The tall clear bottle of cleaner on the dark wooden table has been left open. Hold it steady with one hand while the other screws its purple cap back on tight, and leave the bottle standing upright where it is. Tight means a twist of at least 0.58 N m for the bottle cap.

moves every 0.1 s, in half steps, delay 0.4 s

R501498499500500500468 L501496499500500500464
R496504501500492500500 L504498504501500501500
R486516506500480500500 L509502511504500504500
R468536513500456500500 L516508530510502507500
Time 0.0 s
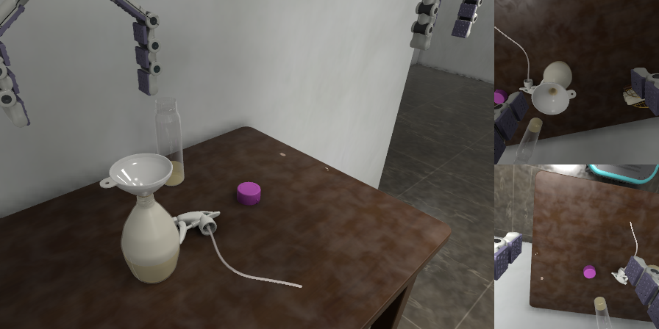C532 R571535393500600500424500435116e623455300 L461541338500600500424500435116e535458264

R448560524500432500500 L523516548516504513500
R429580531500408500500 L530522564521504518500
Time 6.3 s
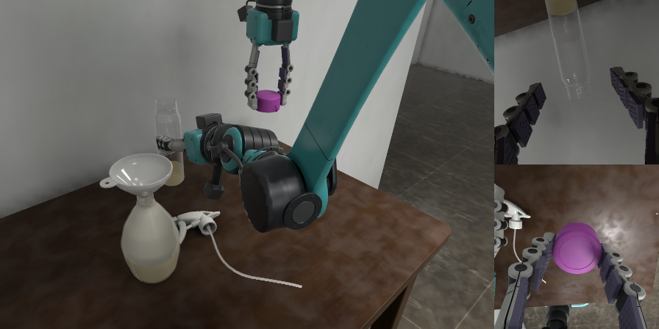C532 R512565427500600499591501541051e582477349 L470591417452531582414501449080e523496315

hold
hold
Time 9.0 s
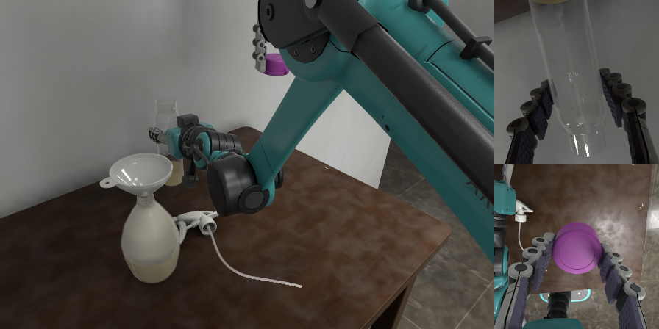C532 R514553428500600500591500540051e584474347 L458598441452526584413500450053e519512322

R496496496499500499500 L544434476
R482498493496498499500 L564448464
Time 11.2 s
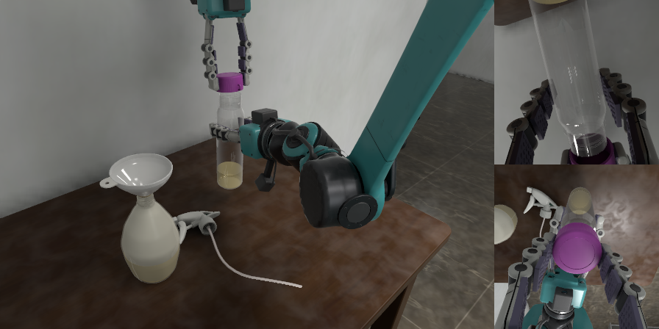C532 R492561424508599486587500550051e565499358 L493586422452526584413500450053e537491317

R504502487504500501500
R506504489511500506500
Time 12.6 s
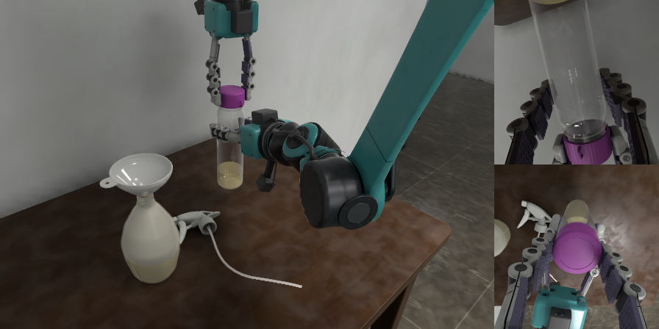C532 R493568422501600499587500550051e571486351 L493586422452526584413500450053e537492317

R499500499500620500500
R499500499499640499500
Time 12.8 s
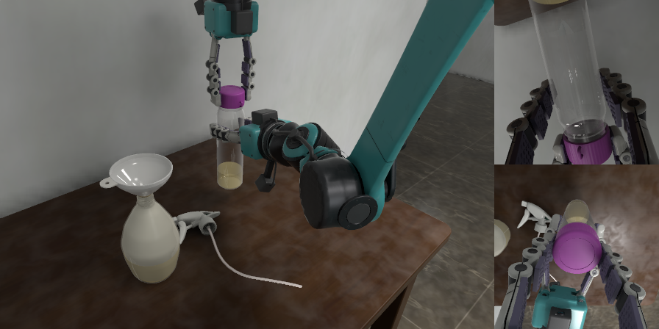C532 R493568422501600499588500547051e571486351 L493586422452526584413500450053e536492317

R499500499499648499500
R499500499500650497500
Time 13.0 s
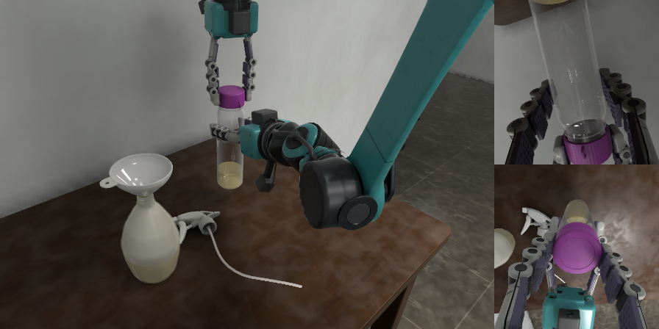C532 R493568422501600499596500527051e571486351 L493586422452526584413501450053e536492317

R499500499500650497500
R500500500500650497500
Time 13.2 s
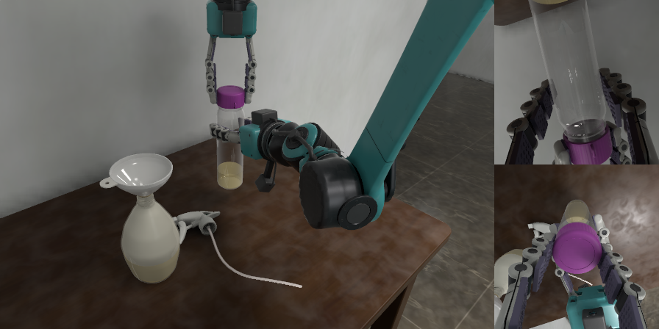C532 R493568422500600498599500487051e571486351 L493586422452527584413500450053e536491317

R500500500499650499500
R500500500499650499500
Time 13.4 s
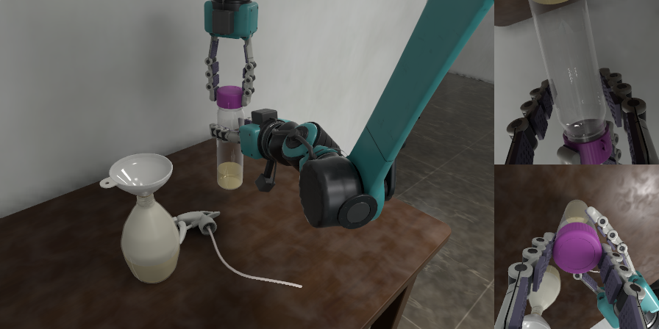C532 R493568422499600498584500446051e571486351 L493586422452527584413500450053e536491316

R501500501499650499500
R503500500499652499500
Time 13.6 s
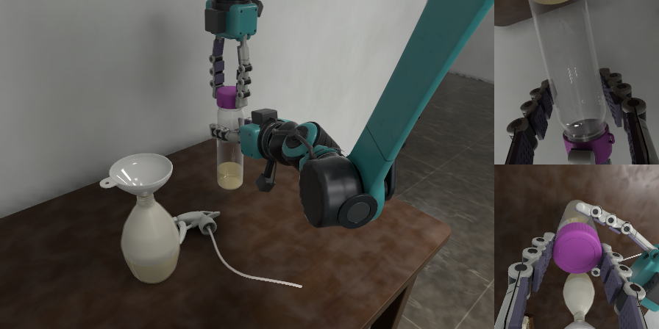C532 R493568422499600499553500415051e571486351 L493586422452527584413501450053e537491316

R503500500499652499500
R501500499500650500500
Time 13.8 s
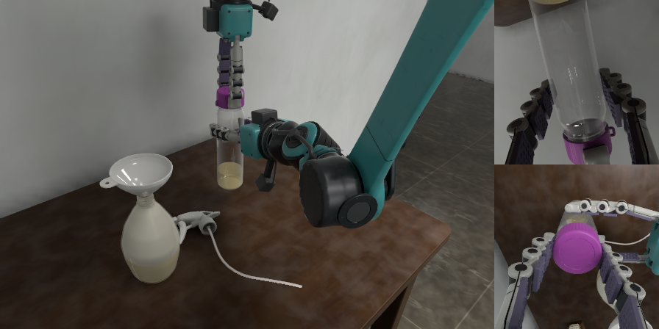C532 R493568423499600499512500401051e571486351 L493586422452527584413500450053e537491316

R501500499500650500500
R501500499500650500500
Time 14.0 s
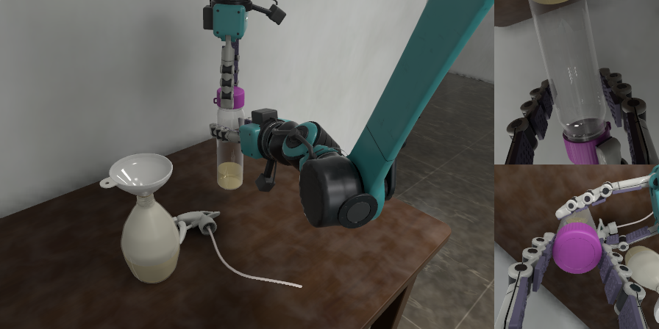C532 R493568423499600500468500405051e571486351 L493586422452527583413500450053e537491316

R503500497500650500500
R503500497500650500500
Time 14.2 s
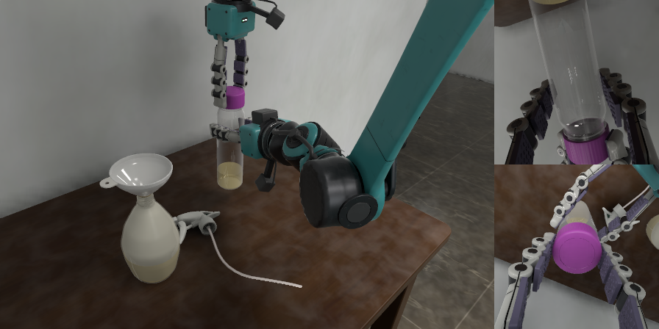C532 R493568423499600501430500428051e571486350 L493586422452527584413500450053e537491317

R503500497500652500500
R503500497500652500500
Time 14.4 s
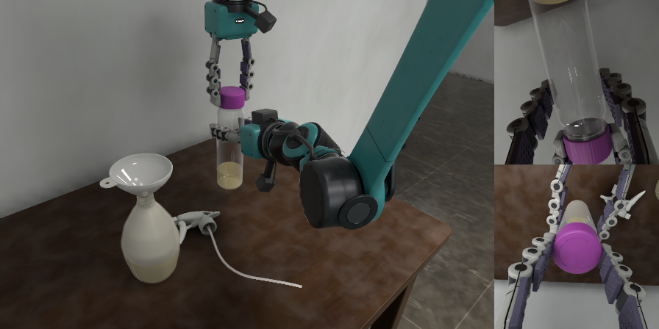C532 R493568423499600501406500465051e571485350 L493586422452527584413500450053e537492317

R503500497500650500500
R503500497500650500500
